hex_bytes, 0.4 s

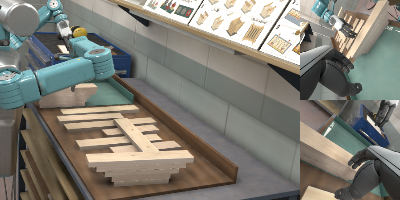R -274 570 1882, 0 100 1, -17 0 98, 68, tips 15 5 124, 21 88 125, 4 89 125. L -335 482 2163, 31 94 14, -42 0 91, 40, tips 15 -19 124, 21 -74 125, 4 -75 125. Base. Camera 696, 3 31 95, 100 -10 0

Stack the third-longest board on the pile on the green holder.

59B4C0863814800B9F499800800800800800800800800800800800800800800800944800800800800800800800800800800800800
